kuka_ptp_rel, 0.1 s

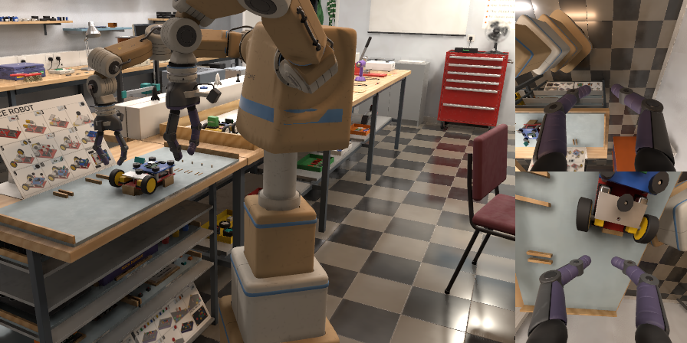R joints 95 11 -116 54 -73 22 -14, 484 -216 129, -6 3 -100, -85 52 7, 30, tips 0 -24 146, 0 23 146. L joints 141 46 -123 128 -74 30 37, 308 309 301, 0 -1 -100, 63 78 0, 31, tips 0 24 146, 0 -23 147. Torso joints 607. Base. Camera 398 1305 588, -23 -92 -32, -97 24 2

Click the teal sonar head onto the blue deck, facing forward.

R: PTP_REL {A1 -0.23, A2 2.36, A3 1.21, A4 2.09, A5 -0.34, A6 -1.77, A7 2.70}
R: GRIP(22.0)
R: SET_thumb({thumb_x 0.0, thumb_y 3.6, thumb_z -1.0})
R: SET_index({index_x 0.0, index_y -5.4, index_z -1.5})
L: GRIP(30.9)
SET_base({forward -0.2, left -0.1, turn_left -0.05})
